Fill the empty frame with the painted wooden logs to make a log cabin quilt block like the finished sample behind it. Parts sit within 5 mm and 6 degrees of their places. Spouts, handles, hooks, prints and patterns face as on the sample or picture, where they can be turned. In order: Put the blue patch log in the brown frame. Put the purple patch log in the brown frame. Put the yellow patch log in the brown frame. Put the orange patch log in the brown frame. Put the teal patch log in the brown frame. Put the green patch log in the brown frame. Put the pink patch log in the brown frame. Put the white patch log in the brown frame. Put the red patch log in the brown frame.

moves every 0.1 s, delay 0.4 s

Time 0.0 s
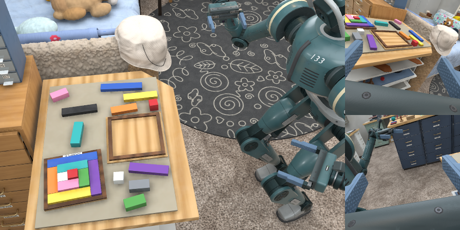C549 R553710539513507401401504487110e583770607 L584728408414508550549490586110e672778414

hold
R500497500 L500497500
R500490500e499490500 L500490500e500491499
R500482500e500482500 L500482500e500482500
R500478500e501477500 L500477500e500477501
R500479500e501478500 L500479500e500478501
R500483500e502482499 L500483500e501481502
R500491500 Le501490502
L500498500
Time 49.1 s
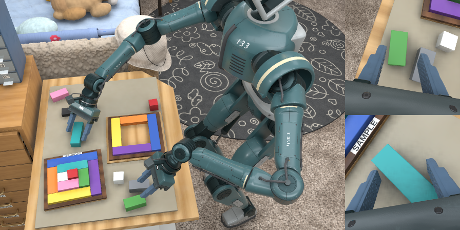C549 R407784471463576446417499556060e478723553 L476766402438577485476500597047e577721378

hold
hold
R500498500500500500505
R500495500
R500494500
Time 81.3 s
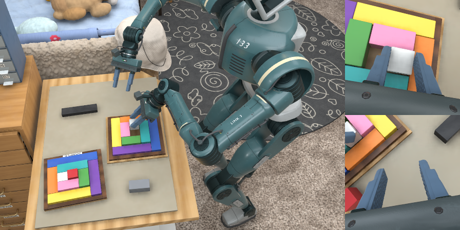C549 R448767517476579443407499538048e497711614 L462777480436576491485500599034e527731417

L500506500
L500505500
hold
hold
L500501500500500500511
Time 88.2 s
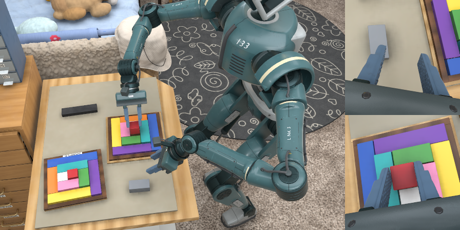C549 R464771471508579440401499486034e479721577 L483766425437576513520500598048e577709375

R500501500
R500503500
R500505500
R499505500
R499505500
R500506500
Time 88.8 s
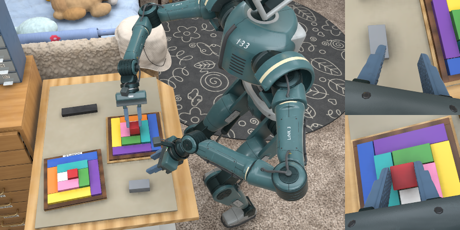C549 R464771471508579440401500487034e479721576 L483766425437576513520500598048e577709375

R500506500
R500506500
R500505500
R500506500
R500506500
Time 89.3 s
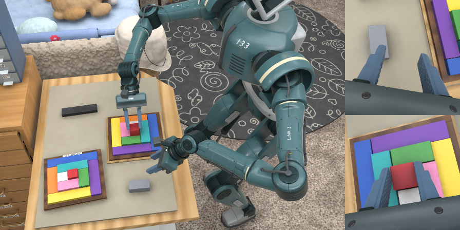C549 R464774471508579440401500487034e479722576 L483766425437576513520500598048e577709375

R500506500
R500505500
R500505500
R500504500
hold
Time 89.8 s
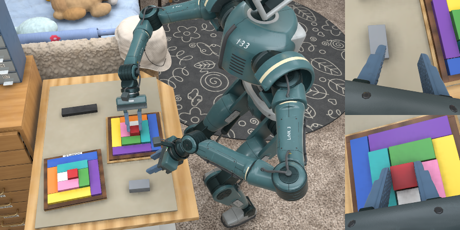C549 R464777471508579440401500487034e479723576 L483766425437576513520500598048e577709375

R500501500
hold
hold
R500501500500500500511
hold
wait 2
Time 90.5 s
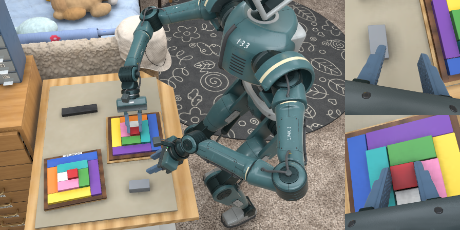C549 R464779471508579440401500487034e480724576 L483766425437576513520500598048e577709375

R500496500500500500515
R500490500
R503481501
R508472503
R515467506e496481510
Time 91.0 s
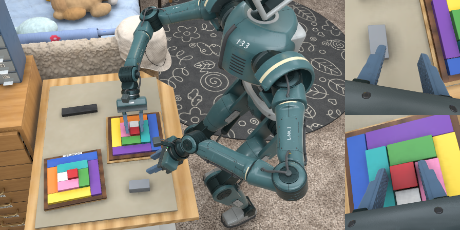C549 R464779471508579440401500487054e480724576 L483766425437576513520500598048e577709375

R524468509
R529471510
R529473510
R523479508
R516486506
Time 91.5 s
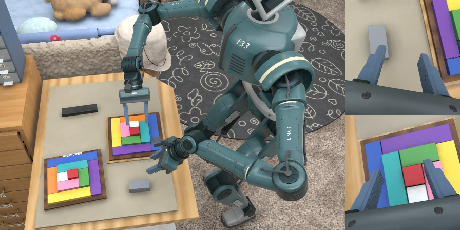C549 R470765473507579440401499487060e478717580 L483766425437576513520500598048e577709375

R509493503
hold
hold
hold
R500500500
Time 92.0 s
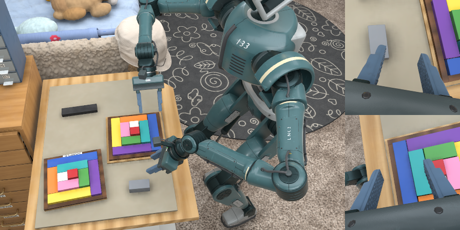C549 R480755476507579440401499487060e479713585 L483766425437576513520500598048e577709375

hold
hold
hold
hold
hold
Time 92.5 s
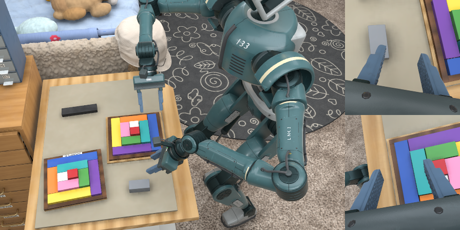C549 R481755476508579440401499487060e479713585 L483766425437576513520500598048e577709375

hold
hold
hold
hold
hold
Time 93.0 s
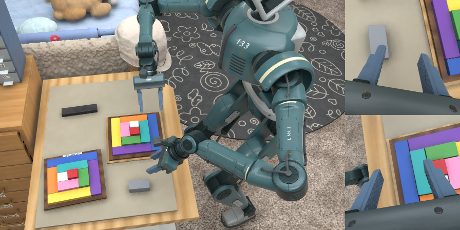C549 R481755476508579440401499487060e479713585 L483766425437576513520500598048e577709375

done
